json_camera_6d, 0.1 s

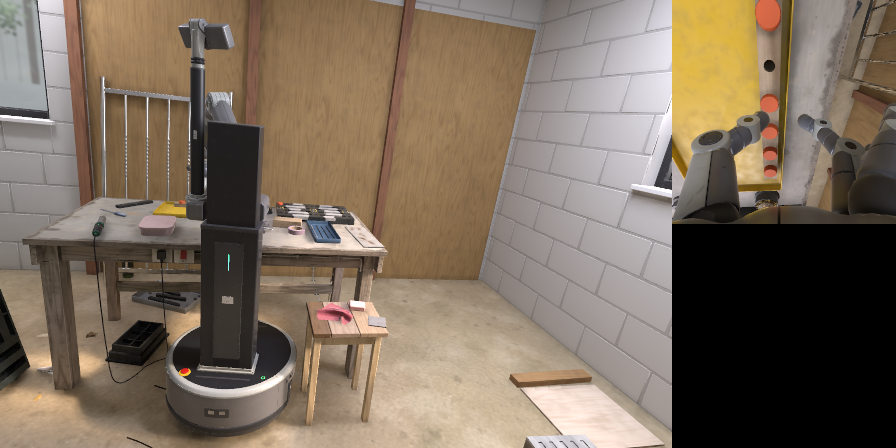R -754 -181 2165, -11 94 34, -17 -35 92, 38, tips 0 -32 176, 30 125 156, 0 29 178, -30 124 157. Base. Camera 600, 11 -95 -28
{"arm": {"position": [-0.754, -0.181, 2.165], "rotation": [-0.980, -0.047, -0.194, -0.165, -0.351, 0.922], "gripper": 0.038, "thumb": [0.000, -0.032, 0.176], "index": [0.030, 0.125, 0.156], "middle": [0.000, 0.029, 0.178], "ring": [-0.030, 0.124, 0.157]}, "base": [0.000, 0.000, 0.000]}

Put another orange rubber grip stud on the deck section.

{"arm": {"position": [-0.802, -0.180, 2.146], "rotation": [-0.978, -0.047, -0.204, -0.174, -0.358, 0.917], "gripper": 0.038, "thumb": [0.000, -0.032, 0.176], "index": [0.030, 0.125, 0.156], "middle": [0.000, 0.029, 0.178], "ring": [-0.030, 0.125, 0.157]}, "base": [0.000, 0.000, 0.000]}
